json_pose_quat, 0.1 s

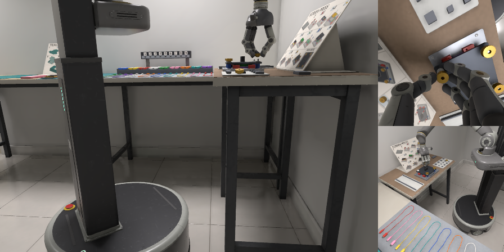R 631 -171 931, 0 1 -100, -37 93 0, 24, tips 0 -21 175, 30 15 176, 0 27 178, -30 14 176. Base. Camera -254 -997 909, 51 82 -26, 85 -53 -2
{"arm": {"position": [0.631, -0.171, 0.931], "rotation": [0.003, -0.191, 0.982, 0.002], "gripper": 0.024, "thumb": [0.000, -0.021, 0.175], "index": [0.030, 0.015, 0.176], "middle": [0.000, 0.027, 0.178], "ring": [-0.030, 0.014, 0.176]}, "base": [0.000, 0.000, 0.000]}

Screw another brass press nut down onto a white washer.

{"arm": {"position": [0.632, -0.174, 0.929], "gripper": 0.010, "thumb": [0.000, -0.013, 0.172], "middle": [0.000, 0.015, 0.175]}}
